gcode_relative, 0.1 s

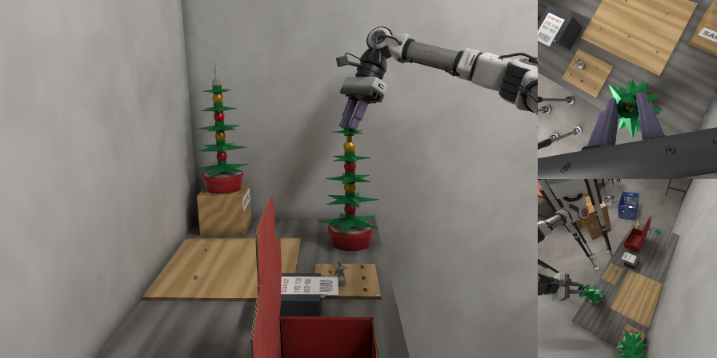R 828 -118 311, 7 50 -86, 99 -14 0, 25. Base. Camera -64 919 512, 74 -63 -24, -66 -75 -4

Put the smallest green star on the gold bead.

G91 G1 X-0.1 Y0.3 Z-2.5 A0.0 B0.0 C0.0 S15.6
